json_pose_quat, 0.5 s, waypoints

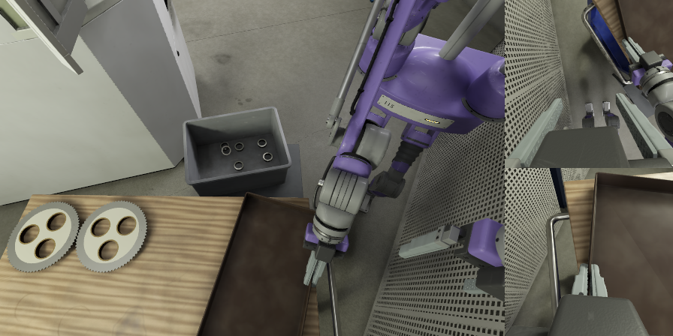R 677 -74 800, 59 16 -79, 26 -97 0, 4. L 591 51 1011, 0 0 -100, 0 -100 0, 80. Camera 753 -148 1402, -37 -28 -89, -53 85 -5
{"right": {"position": [0.677, -0.074, 0.800], "rotation": [0.043, -0.938, -0.122, -0.322], "gripper": 0.004}, "left": {"position": [0.591, 0.051, 1.011], "rotation": [0.000, -1.000, 0.000, 0.000], "gripper": 0.080}}

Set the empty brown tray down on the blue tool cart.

{"right": {"position": [0.676, -0.074, 0.803], "gripper": 0.030}, "left": {"position": [0.591, 0.051, 1.012]}}
